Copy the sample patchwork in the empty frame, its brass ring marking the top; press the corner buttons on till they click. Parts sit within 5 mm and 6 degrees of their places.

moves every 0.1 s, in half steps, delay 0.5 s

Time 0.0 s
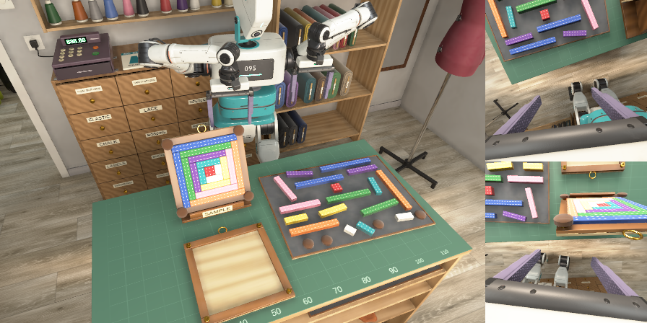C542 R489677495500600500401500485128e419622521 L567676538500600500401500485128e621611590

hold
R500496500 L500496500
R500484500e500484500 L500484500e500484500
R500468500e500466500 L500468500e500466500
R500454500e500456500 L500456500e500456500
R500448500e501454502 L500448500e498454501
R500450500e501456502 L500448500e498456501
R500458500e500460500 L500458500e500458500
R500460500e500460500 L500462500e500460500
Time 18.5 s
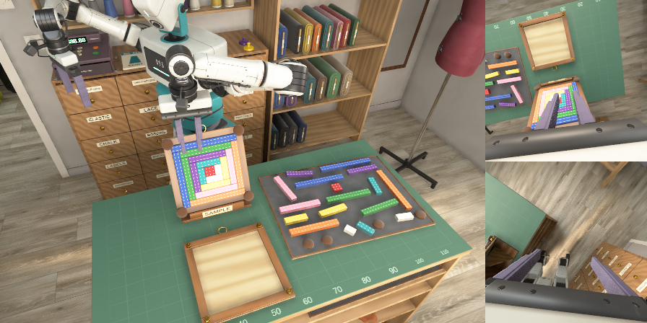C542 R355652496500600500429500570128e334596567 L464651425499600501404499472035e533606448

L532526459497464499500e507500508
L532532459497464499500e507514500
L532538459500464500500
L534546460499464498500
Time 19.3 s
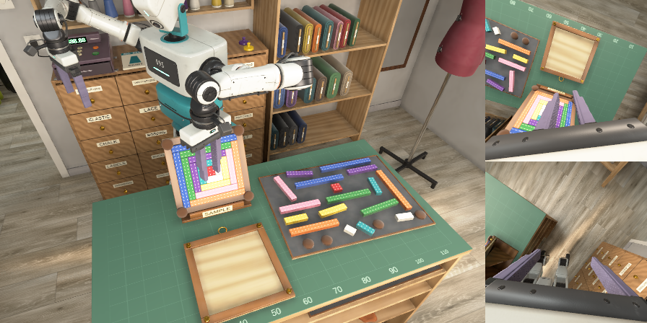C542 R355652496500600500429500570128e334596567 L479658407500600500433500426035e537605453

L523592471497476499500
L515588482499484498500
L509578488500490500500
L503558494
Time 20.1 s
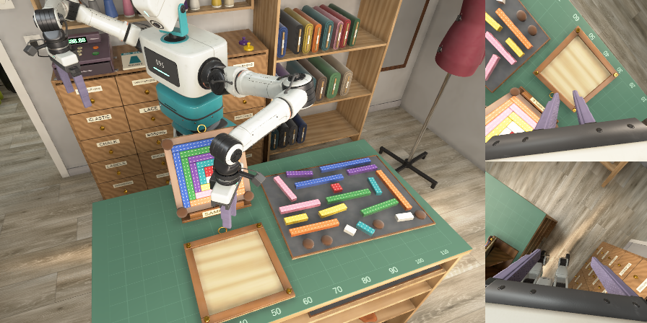C542 R355652496500600500429500570128e334596567 L491688392500600500472500404035e539617449

L500500500
hold
hold
L503500501500498500500
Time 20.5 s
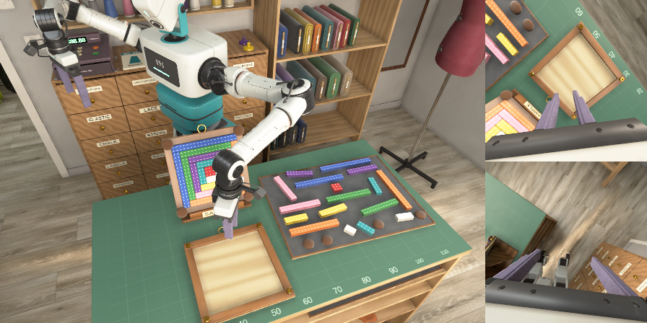C542 R355652496500600500429500570128e334596567 L492700391500600501475501403035e539620448

L504502500501498502500e503506501
L504502500501498502500e505514501
L504504500501496502500e504516500
L504504500501496502500e503518498
L503506498502496503500e503522498
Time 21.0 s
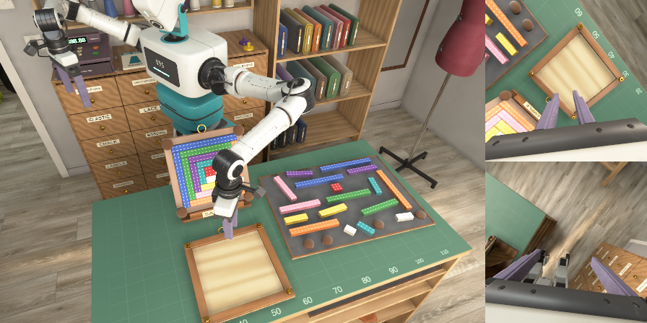C542 R355652496500600500429500570128e334596567 L492700391500600500475500403035e539619448

L501506497502496503500e503526498
L497508499504496502500e502530496
L495506499e499526494
L489506497502498503500e498528492
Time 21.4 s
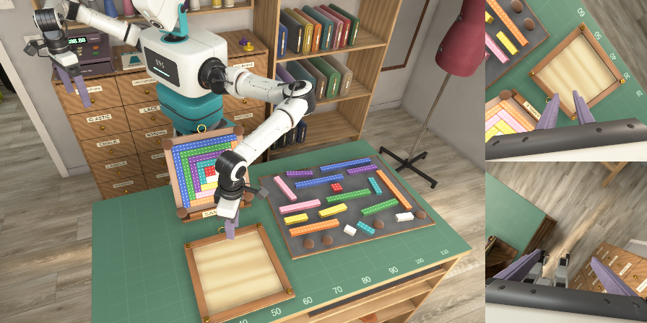C542 R355652496500600500428500570128e334596567 L493701391499600501478500402035e540621448

L486504496e496530489
L483502494501500502500e489524485
L480500493502502499500e488520484
L479496491e483518482
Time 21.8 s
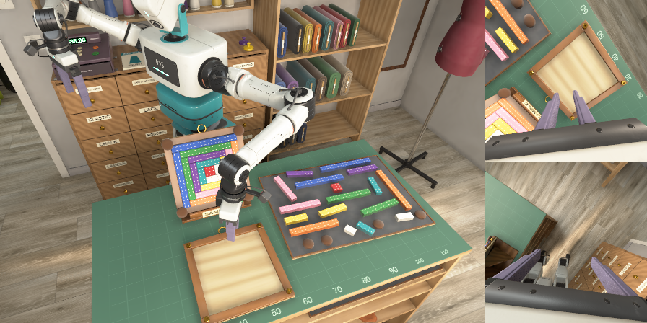C542 R355651496500600500428500570128e334596567 L493702390496600503481502402035e541627448

L476492491500504500500
L478490490499504498500
L480486489498504497500
L481484488496504498500e485506486
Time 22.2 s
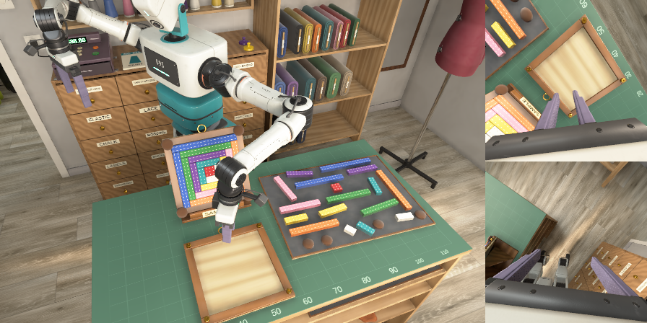C542 R355652496500600500429500570128e334596567 L490703389495600504481503402035e540632446

Re500496500 L483484487496502498500e486494487
Re502498499 L487484489498502497500e486490487
L487480489496502498500
L490480490496502498500
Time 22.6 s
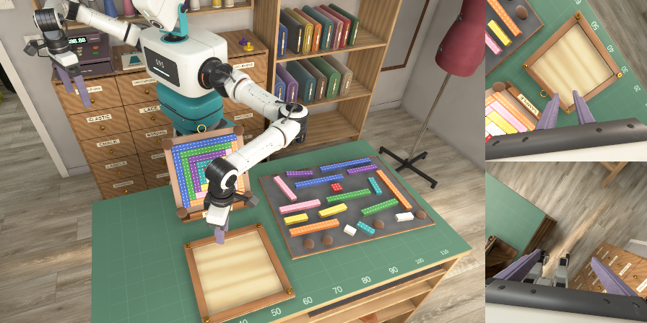C542 R355652496500600500429500570128e334596567 L485701387496600504478503402035e536636443

L493488492498502497500
L497494495
L498496497
hold
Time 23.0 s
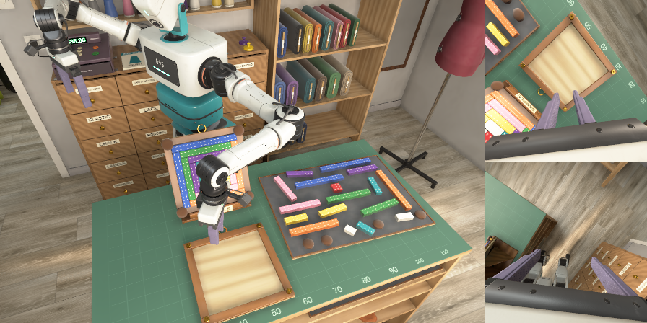C542 R355652496500600500429500570128e334595567 L481697385498600502476501403035e533636440

hold
hold
L515512510
L534524520499498498500
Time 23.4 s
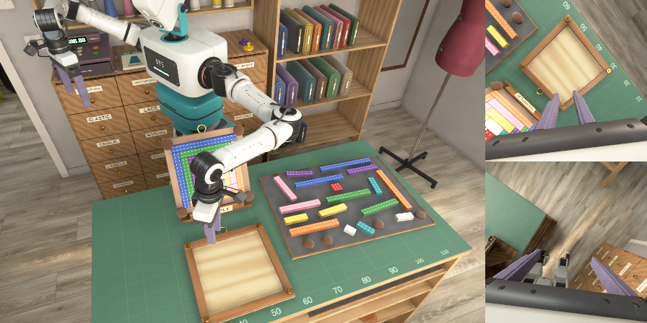C542 R355652496500600500429500570128e334595567 L480695383500600500475500403035e531636438

L553538532
L568546542498498501500
L578550548
L582550550501498502500
L585546552502496499500
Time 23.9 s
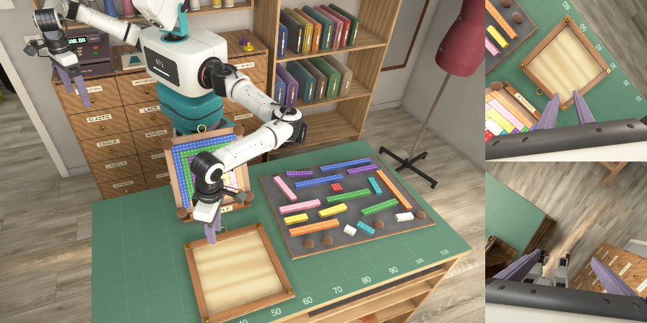C542 R355652496500600500429500570128e334595567 L480695383500600500475500403035e532636439

L588538553e544482569
L592530556500498500500e541482576
L592520556501498502500e538480582
L593510557501496502500e531484579
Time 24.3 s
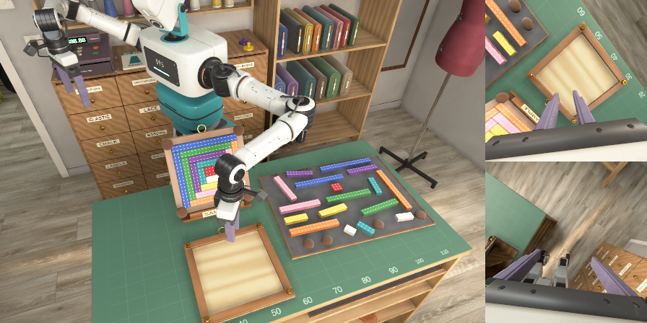C542 R355652496500600500429500570128e334596567 L495705392500600499477499403035e544633450

L595504556500496500500e527484584
L596502558e520486579
L596500558502498499500e514490577
L595498556502496499500e510488577
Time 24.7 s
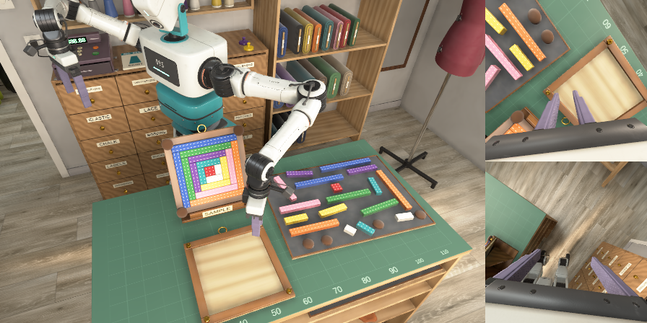C542 R355652496500600500429500570128e334596567 L515714404501600499479499402035e554629466

L596500558502496499500e505490569
L595502556500496500500e502494564
L592508556e500498556
L582518550502498499500e500508544
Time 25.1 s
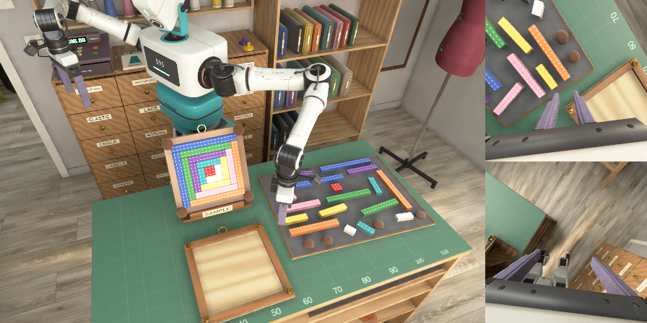C542 R355652496500600500428500570128e334595567 L533716415500600499481499402035e560625485

L567526540502498499500
L543532526
L520530511499498498500
L506518503
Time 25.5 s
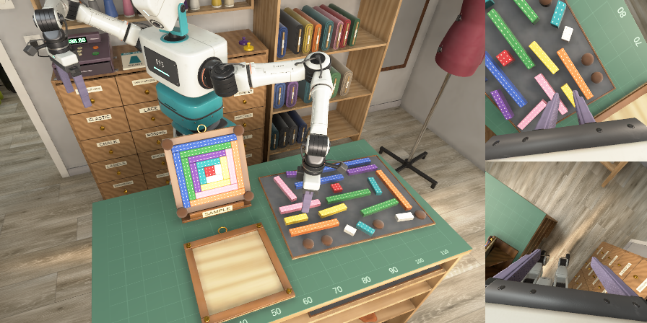C542 R355652496500600500429500570128e334595567 L556716429500600499484499401035e561623501

hold
hold
hold
L500500500 B500500504
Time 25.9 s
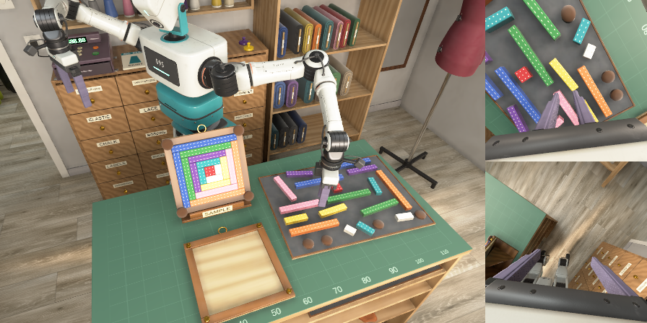C542 R355652496500600500428500570128e334595567 L571721438499600500485500401035e561626508

B500500515
B500500531
R502500499 L503500501 B500500546
L504500502 B500500558
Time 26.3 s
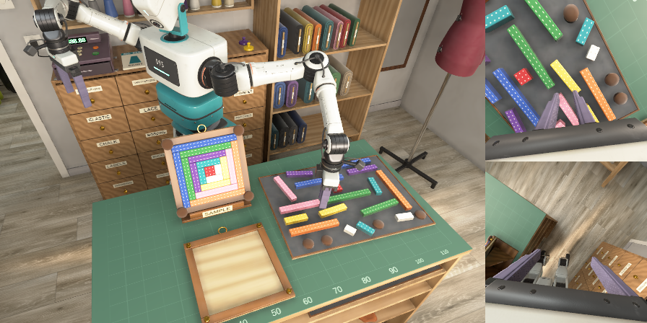C542 R355652496500600500429500570128e334595567 L572723439500600499486499401035e561626508

R502500499 B500500565
B500500568
B500500566
B500500560
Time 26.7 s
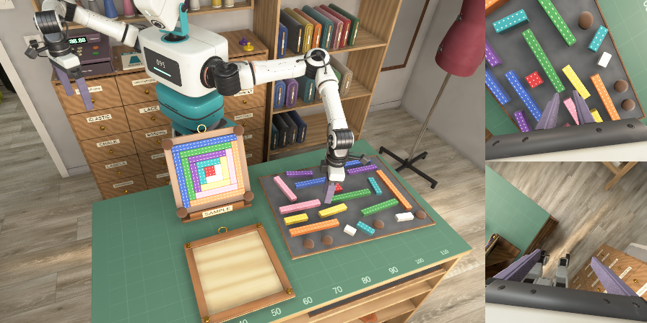C542 R359652490500600500424500565128e333595562 L579723447500600499492499400035e563626513

B500500551
B500500538
B500500522
L499500498
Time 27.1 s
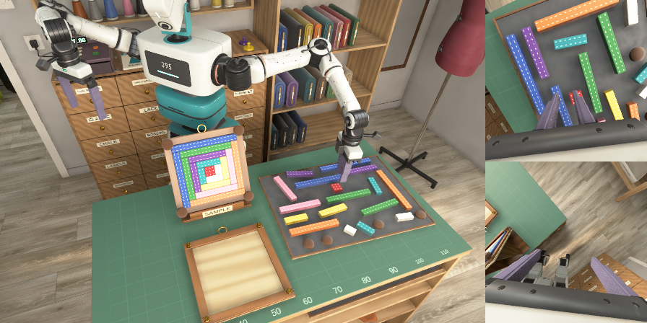C542 R371652475500600500414500551128e334595539 L595723471500600499509499400035e568626536

R498500501 L498500497
hold
hold
hold
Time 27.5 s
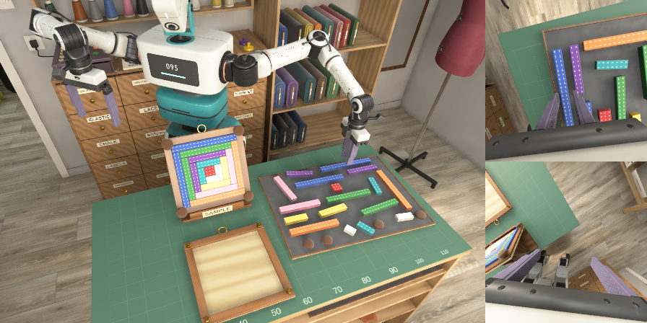C542 R385652463500600500407500536128e337595521 L606723496500600499526499403035e569626555

L503520501e506496487
L503536501501500502500e510492478
L503534501e510494478
L500524500e508494482
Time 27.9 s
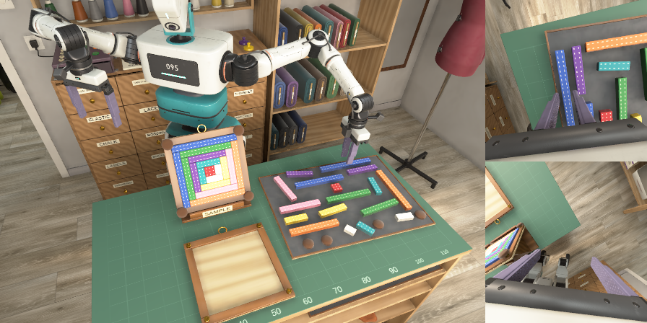C542 R385652463500600500407500536128e337595520 L606723496501600499526499404035e570626556

hold
L501502502
hold
L500500500500500500466
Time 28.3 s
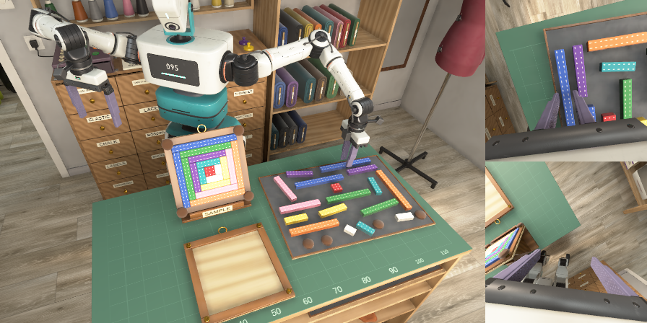C542 R385652463500600500407500536128e337595520 L607727497500600500526500403035e571626553

hold
hold
hold
hold
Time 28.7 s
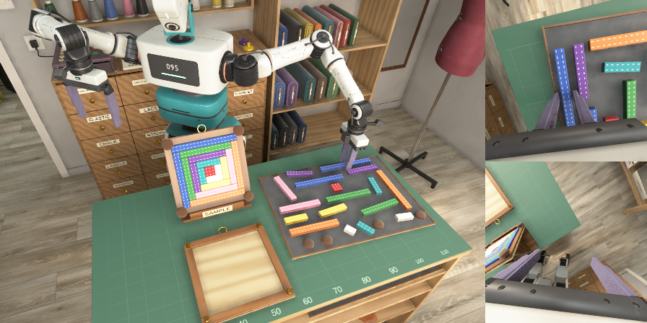C542 R385652463500600500407500536128e337595520 L607730497500600500526500404035e572625551

hold
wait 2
L500482500
L496462498
L476450482
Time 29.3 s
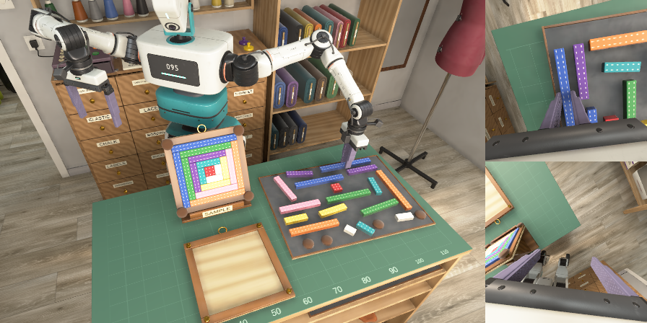C542 R385652463500600500407500536128e337595520 L607730497500600500526500404023e572625551

L450450462500498500500
L431462447e500476488
L420478437e508488477
L415490431e513490463
L413498432500498500500e516496456
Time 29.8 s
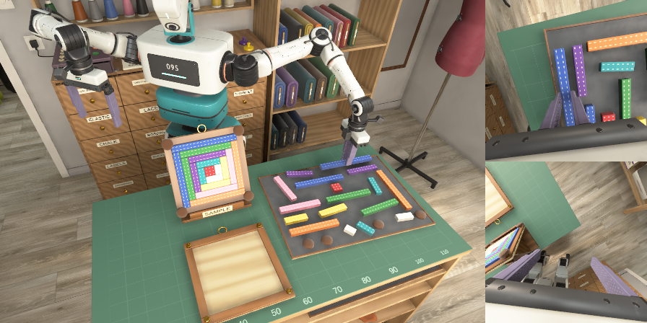C542 R385652463500600500407500536128e337595520 L607726496500600500526500404023e571622552

L413500432e519504448
L414500430e520510442
L413500432
L413500432499498503500
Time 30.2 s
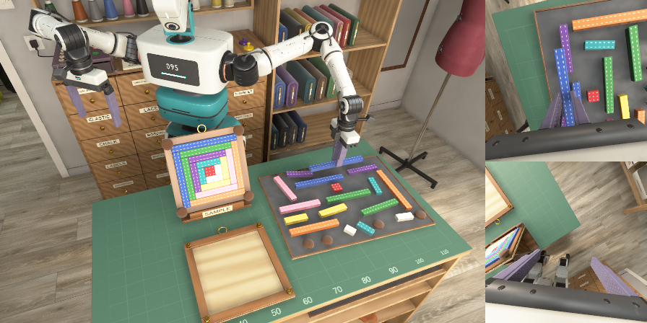C542 R385652463500600500407500536128e337595520 L591718484500600500527500404023e571617549

L413500432
L415500431498498501500
L415500431e508540413
L412500431
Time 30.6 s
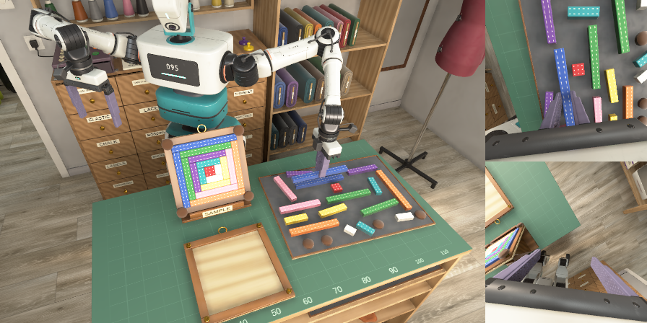C542 R385652463500600500407500536128e337595520 L571718469501600500528500404023e575617538

L414500430498498501500
L413502432500498500500
L415500431
L415500431
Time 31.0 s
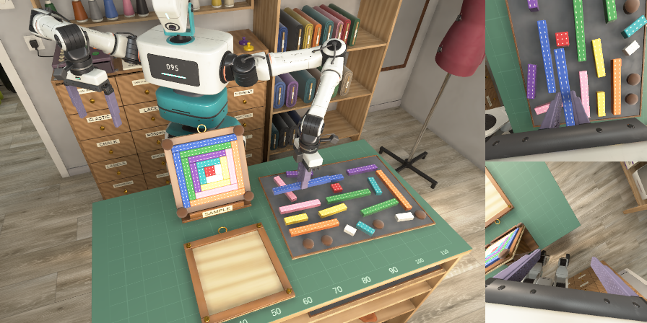C542 R385652463500600500407500536128e337595520 L552718454500600500530500404023e578621521

L413500432498498501500
L413500432
L413498432
L415498431498498501500
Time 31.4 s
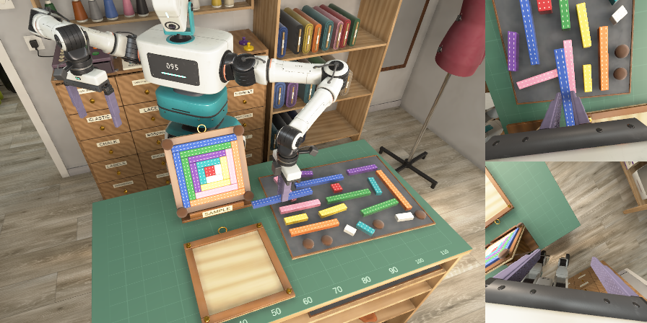C542 R385652463500600500407500536128e337595520 L533718439500600501531500405023e577630499

L414500430
L416502433
L424508440
L436514449497498499500
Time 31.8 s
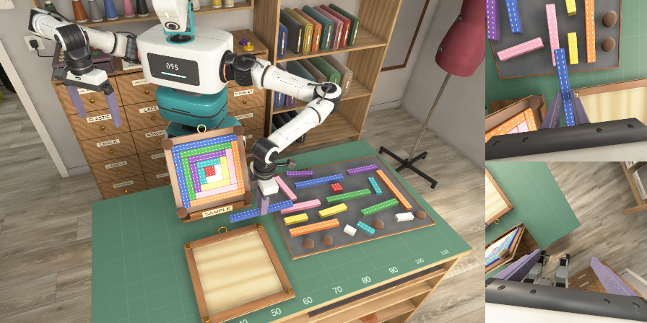C542 R385652463500600500407500536128e337595520 L514718424500600501532501405023e568639478

L458522467
L478524482
L493516495
L499506498
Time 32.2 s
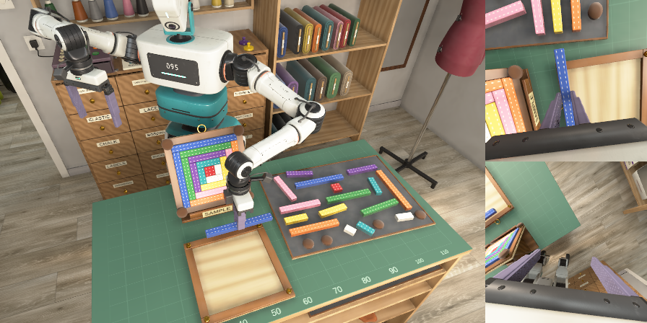C542 R385652463500600500407500536128e337595520 L495718409500600501532501405023e553646461

hold
hold
L502510499502500496500
L503520498504502495500
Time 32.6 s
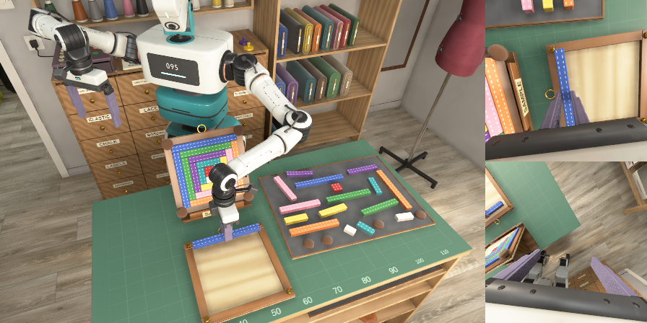C542 R385652463500600500407500536128e337595520 L487722402500600500533500406023e542650454

L502522499502502496500
L502516499501500497500
L497508499
L495504499
L495502499e498494497
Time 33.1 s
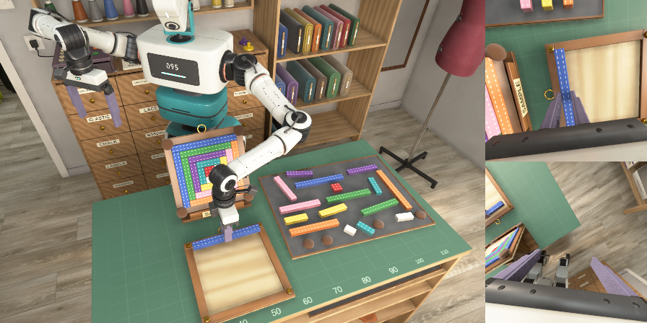C542 R385652463500600500407500536128e337595520 L487724402501600500533500406023e541650453

hold
L499502498499500503500
L500506500499500505500
L501506502499500505500
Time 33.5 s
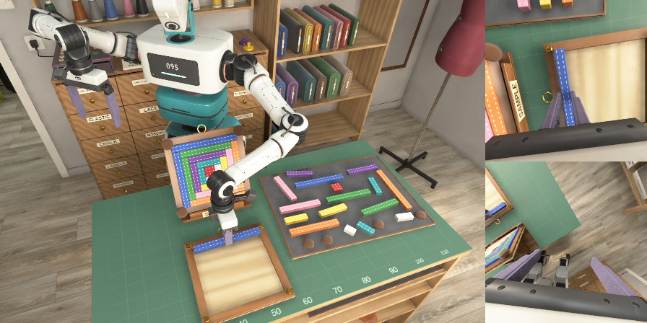C542 R385652463500600500407500536128e337595520 L487727402503600502533501406023e539652452

L500506504
L500504504498500501500
L500502504
hold
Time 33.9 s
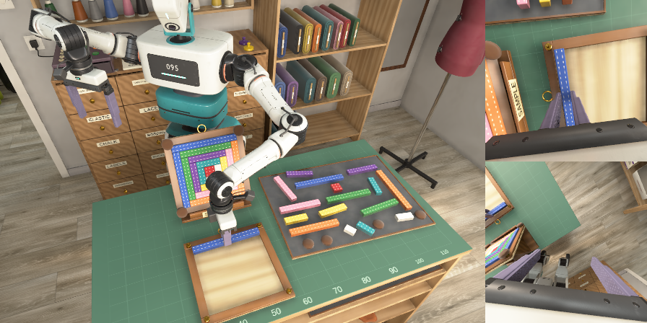C542 R385652463500600500407500536128e337595520 L487728402503600502533501405023e539651452

hold
hold
L500502500502500499510
L500502500502500499509
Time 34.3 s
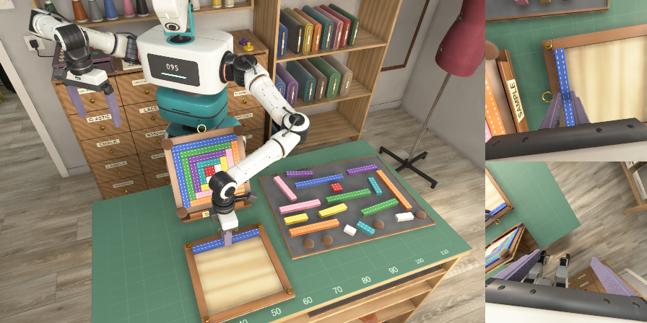C542 R385652463500600500407500536128e337595520 L487729402500600500533500405023e541652453

L500500500
hold
hold
hold
hold
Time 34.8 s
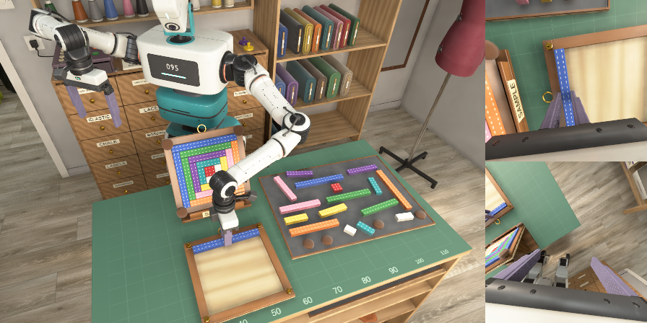C542 R385652463500600500407500536128e337595520 L487729402500600500533500406023e541652453

hold
L502480503498500501503
L509460508
L532450523
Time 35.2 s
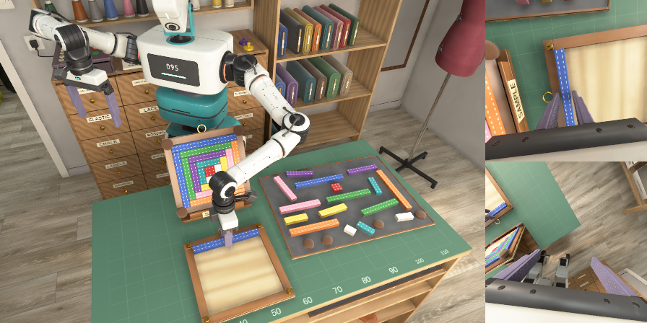C542 R385652463500600500407500536128e337595520 L487729403500600501533501406032e541652453

L554452543500502500500
L571460556
L581474564
L584486567503502501500
L584494567503504501500
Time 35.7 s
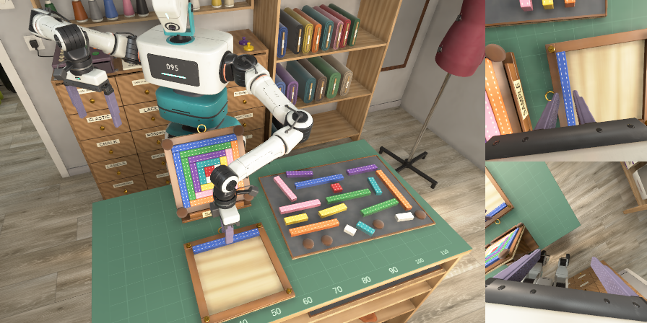C542 R385652463500600500407500536128e337595520 L488724404500600500533500406035e543650454

L584500567
L586500566502502499500
L584500567
L584502567502502499500
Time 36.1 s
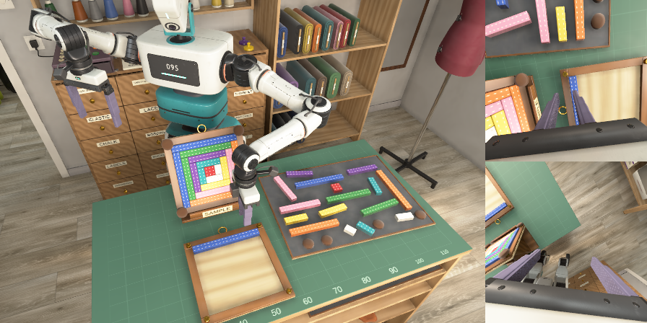C542 R385652463500600500407500536128e337596520 L504716416500600499532499405035e558644466

L584502567
L584500567500502500500e521458601
L584500567500502500500e512464597
L584500567e505466596
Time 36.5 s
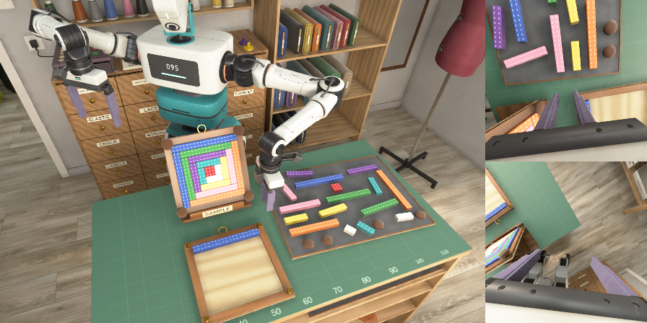C542 R385652463500600500407500536128e337596520 L523715431500600499530499405035e572637484

L586502566503502501500e498468589
L586502566e491470581
L583506565500502500500e486474577
L582516566e485482566
